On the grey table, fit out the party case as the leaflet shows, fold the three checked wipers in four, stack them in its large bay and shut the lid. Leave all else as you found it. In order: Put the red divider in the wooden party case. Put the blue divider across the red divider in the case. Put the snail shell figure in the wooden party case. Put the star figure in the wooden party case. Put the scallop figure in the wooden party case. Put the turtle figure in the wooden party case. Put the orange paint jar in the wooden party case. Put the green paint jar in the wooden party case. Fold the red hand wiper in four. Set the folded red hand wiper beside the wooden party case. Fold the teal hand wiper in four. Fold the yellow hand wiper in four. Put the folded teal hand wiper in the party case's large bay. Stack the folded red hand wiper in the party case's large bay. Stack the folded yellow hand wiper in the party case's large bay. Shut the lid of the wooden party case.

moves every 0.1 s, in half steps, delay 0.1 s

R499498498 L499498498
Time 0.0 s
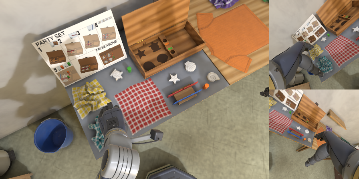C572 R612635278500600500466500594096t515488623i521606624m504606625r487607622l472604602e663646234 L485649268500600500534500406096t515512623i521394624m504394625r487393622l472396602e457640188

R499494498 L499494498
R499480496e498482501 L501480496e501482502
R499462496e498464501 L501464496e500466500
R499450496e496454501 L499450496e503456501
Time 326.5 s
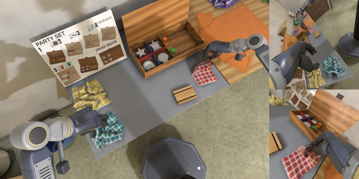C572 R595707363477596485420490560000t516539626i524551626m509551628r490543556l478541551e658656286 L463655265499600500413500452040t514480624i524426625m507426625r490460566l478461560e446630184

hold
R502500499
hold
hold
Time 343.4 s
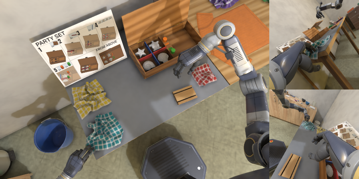C572 R555680329492595470407482469044t514518624i524576626m506576626r490540566l479539560e631678314 L436738239535574558461568437057t515488625i524417625m506416625r490459566l479461559e473707166

L506498504507500496500t500496500i500502500m500502500r500500499l500500499
L504498505505500496500t500498500i500503500m500503500r499500500l501500500
L504498505505500496500t500496500i500505500m500505500
L506496504507500496500t500496500i500505500m500505500l500500501
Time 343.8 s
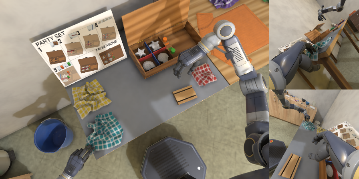C572 R555680329492595470407482469044t514518624i524576626m506576626r490540566l479539560e631678314 L437737240538570561464572440051t515485625i524420625m506419625r490460566l479461559e473708167

L506496504507500496500t500496500i500505500m500505500
L506498504506500498500t500496500i500505500m500505500r501500500
L506498504506500498500t500496500i500505500m500505500
L506496504505500496500t500496500i500505500m501505500
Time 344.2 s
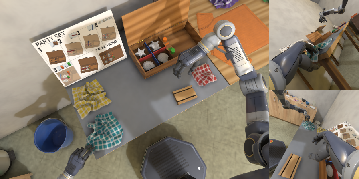C572 R555680329492595470407482469044t514518624i524576626m506576626r490540566l479539560e631678314 L438737242539566564466575444040t515481625i524426625m506426625r490460566l478461560e474709169

L504496505t500495500i500505500m501505500
L503494503499500503500t500495500i500504500m500504500
L503492503494500506500t500495500i500504500m500504500
L504492501490498507500t500498500i500501500m500501500
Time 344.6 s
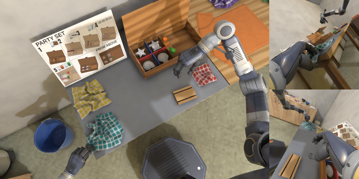C572 R555680329492595470407482469044t514518624i524576626m506576626r490540566l479539560e631678314 L438736243540564565466577445029t515476625i524432626m507432625r491460566l479461560e474710169

L504492499487498506500t500493498i500504499m500504499r500500499l500500499e499490484
L502490499487500506500t501488497i499507498m500507498r500500497l501500497e496488487
L502490499488500508500t501486496i499508498m499508497e497492490
L502494499r500500497l501500497
